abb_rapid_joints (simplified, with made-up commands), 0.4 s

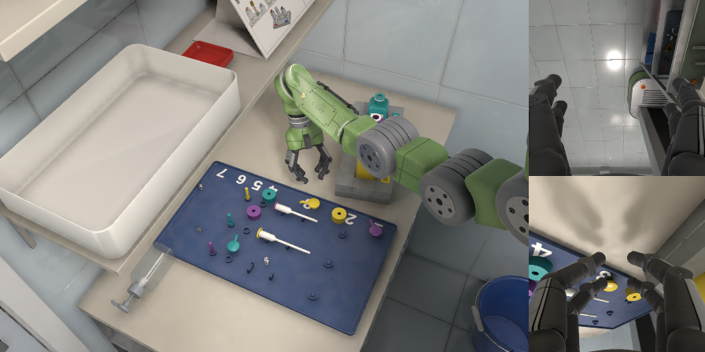R joints 25 51 12 25 131 137 -118, 556 -410 891, -27 18 -94, -74 -67 8, 25, tips 18 -21 147, 18 20 147, -18 21 147, -18 -21 146. L joints 23 -18 87 40 55 -141 122, 468 359 956, 0 0 -100, 0 -100 0, 126, tips 18 74 147, 18 -74 147, -18 -74 147, -18 74 147. Torso joints 740. Base. Camera 189 321 1873, 37 -52 -77, -86 -51 -7
T_ROB_R: MoveAbsJ [25.4,50.9,12.1,25.4,131.2,136.7,-118.1], v10, fine, tool0;
T_ROB_R: g_MoveTo 24.9;
T_ROB_R: Set_thumb [18.4,-20.5,146.5];
T_ROB_R: Set_index [18.4,20.4,146.7];
T_ROB_R: Set_middle [-18.4,20.7,146.6];
T_ROB_R: Set_ring [-18.4,-20.6,146.4];
T_ROB_L: MoveAbsJ [22.8,-17.9,87.4,40.2,54.7,-141.1,121.9], v10, fine, tool0;
T_ROB_L: g_MoveTo 126.1;
T_ROB_L: Set_thumb [18.4,74.0,146.6];
T_ROB_L: Set_index [18.4,-74.1,146.5];
T_ROB_L: Set_middle [-18.4,-74.1,146.5];
T_ROB_L: Set_ring [-18.4,74.1,146.5];
Set_torso [739.6];
Set_base [0.0,0.0,0.0];

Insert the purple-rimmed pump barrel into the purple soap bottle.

T_ROB_R: MoveAbsJ [18.9,53.6,12.0,20.3,128.3,134.7,-127.8], v150, fine, tool0;
T_ROB_R: Set_thumb [18.4,-20.9,146.5];
T_ROB_R: Set_index [18.4,20.5,146.7];
T_ROB_R: Set_middle [-18.4,20.3,146.6];
Set_base [0.0,0.1,0.0];
